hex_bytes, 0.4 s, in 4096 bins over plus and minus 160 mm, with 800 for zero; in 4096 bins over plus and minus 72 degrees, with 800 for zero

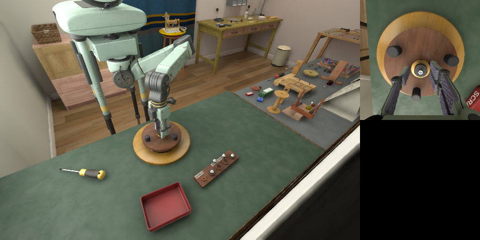R -77 536 528, 0 100 0, 68 0 -73, 47. Base. Camera 619, 1 67 74, 100 -2 0

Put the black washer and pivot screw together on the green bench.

800800800800800800F8D800800800
